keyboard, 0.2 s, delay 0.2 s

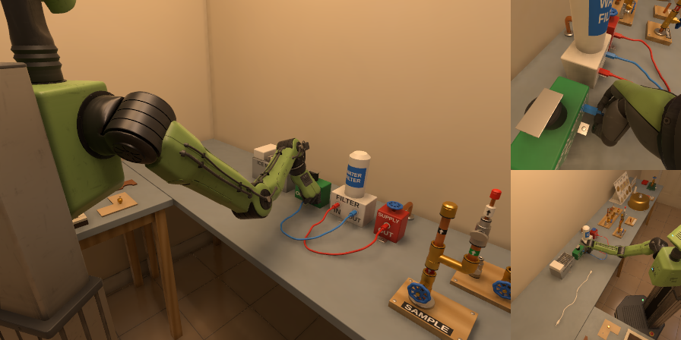R 193 529 948, 2 88 48, 62 37 -69, 0, tips 16 43 104, 18 60 107, 7 45 63, -10 43 56. Base. Camera 567, 0 40 92, 100 0 0

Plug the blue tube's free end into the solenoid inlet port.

> a3 f1 s6
